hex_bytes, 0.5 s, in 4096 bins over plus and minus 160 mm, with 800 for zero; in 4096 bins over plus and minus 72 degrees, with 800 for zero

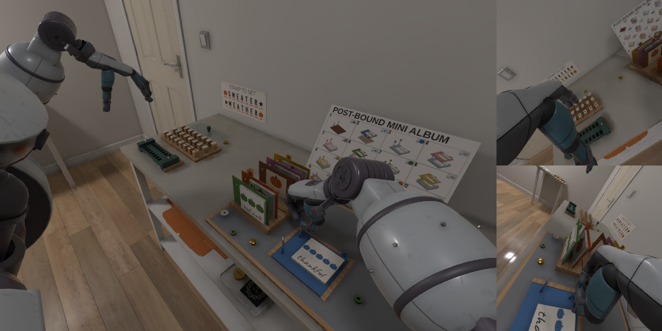R 128 499 467, -2 100 3, -47 -4 88, 3, tips 24 40 134, 27 71 136, 9 56 78. L -423 270 823, 0 100 0, -76 0 -65, 119, tips 21 14 152, 30 -130 154, 6 -130 154. Base. Camera 1353, -2 55 83, 100 3 0

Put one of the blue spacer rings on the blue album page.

7FF7EA9F1800800800FFF800800800800800800800800800800800800800800800000800800800800800800800800800800800800
